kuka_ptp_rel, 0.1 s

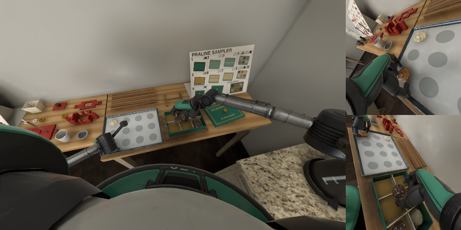R joints 62 34 -91 93 77 -37 -5, 415 24 80, -13 8 -99, 44 90 2, 37, tips 15 11 125, 15 82 125, 6 44 74, -10 40 66, -21 39 59. L joints -31 54 -17 124 -3 -88 116, 238 365 5, -1 0 -100, -33 -94 0, 34, tips 15 -13 111, 15 -81 111, 6 -43 74, -10 -40 65, -22 -39 59. Torso joints 423. Base. Head 8 56. Camera 73 11 611, 55 8 -83, 14 -99 0

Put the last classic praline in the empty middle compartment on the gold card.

R: PTP_REL {A1 0.38, A2 -0.33, A3 -0.98, A4 -0.45, A5 0.25, A6 0.77, A7 0.08}
R: GRIP(37.2)
L: PTP_REL {A1 0.05, A2 -0.02, A3 0.00, A4 -0.04, A5 0.04, A6 0.02, A7 -0.04}
L: GRIP(34.3)
